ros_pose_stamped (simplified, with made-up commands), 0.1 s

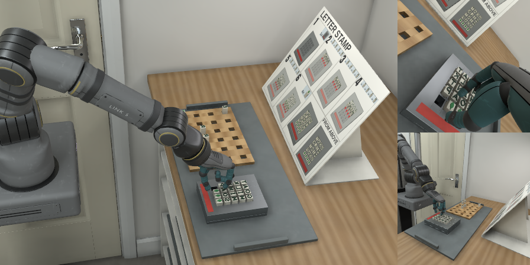R 485 -183 63, 0 0 -100, 100 -6 0, 17, tips 13 18 104, 14 58 105, 6 37 55. Base. Camera 232 -1017 913, 19 76 -63, 98 -22 3
pose: {position: {x: 0.4855, y: -0.1829, z: 0.0629}, orientation: {x: 0.728, y: 0.685, z: 0.000, w: 0.000}}
gripper: {position: 0.0170}
thumb: {thumb_x: 0.0129, thumb_y: 0.0181, thumb_z: 0.1042}
index: {index_x: 0.0137, index_y: 0.0583, index_z: 0.1052}
middle: {middle_x: 0.0056, middle_y: 0.0372, middle_z: 0.0550}
base: {forward: 0.0000, left: 0.0000, turn_left: 0.000}

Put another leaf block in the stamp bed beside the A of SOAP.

pose: {position: {x: 0.4841, y: -0.1605, z: 0.0707}, orientation: {x: 0.728, y: 0.685, z: 0.000, w: 0.000}}
gripper: {position: 0.0200}
thumb: {thumb_x: 0.0119, thumb_y: 0.0181, thumb_z: 0.1042}
index: {index_x: 0.0127, index_y: 0.0613, index_z: 0.1052}
middle: {middle_x: 0.0056, middle_y: 0.0376, middle_z: 0.0593}
base: {forward: 0.0002, left: 0.0000, turn_left: 0.000}
